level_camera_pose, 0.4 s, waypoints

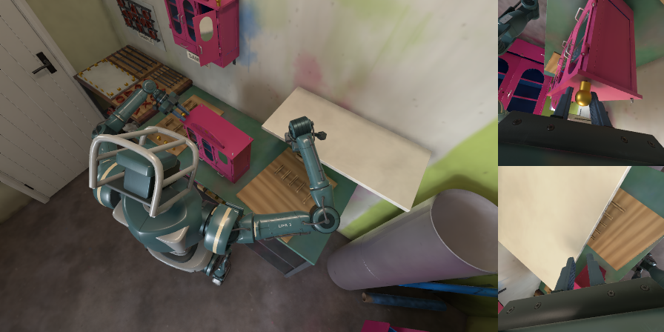R 217 768 573, 15 91 39, 12 37 -92, 22. L -300 906 830, 72 64 -26, 34 0 94, 31. Base. Camera 1234, 3 86 51, 100 -3 0
R554692393515591539512537408022 L425726457572564474534500594031 B500500500

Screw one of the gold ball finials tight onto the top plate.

L420726460572564474534500594030
